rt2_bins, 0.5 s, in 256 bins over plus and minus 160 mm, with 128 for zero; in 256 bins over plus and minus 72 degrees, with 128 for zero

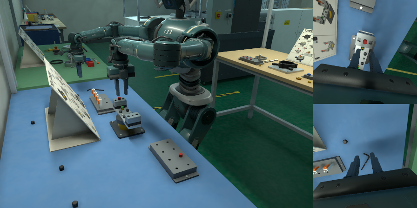R 481 -359 107, 0 1 -100, 1 -100 -1, 30. L 370 110 147, 1 -1 -100, -100 -3 -1, 26. Base. Camera 660 1095 556, -38 -82 -42, -91 42 1

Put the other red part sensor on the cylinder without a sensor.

0 128 128 128 128 128 128 186 104 228 117 128 128 128 196 128 128 128
